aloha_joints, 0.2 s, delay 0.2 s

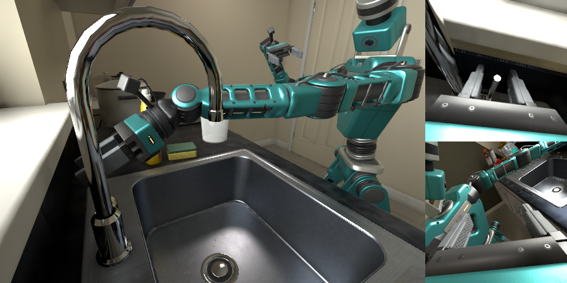R joints 68 29 -31 101 -44 88 -22, 338 -46 1227, -49 82 -29, 87 42 -27, 94. L joints 85 45 -78 21 -144 36 49, 657 711 1042, 57 70 -43, 77 -64 -2, 46. Torso joints 187. Camera 371 932 1208, 27 -89 -37, -96 -30 0
[1.477, 0.784, -1.359, 0.370, -2.505, 0.627, 0.857, 0.49, 1.195, 0.515, -0.547, 1.757, -0.773, 1.539, -0.375, 1.00, 0.187]

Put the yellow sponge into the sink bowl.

[1.461, 0.961, -1.371, 0.751, -2.532, 0.798, 0.960, 0.91, 1.194, 0.515, -0.547, 1.756, -0.772, 1.540, -0.377, 1.00, 0.187]
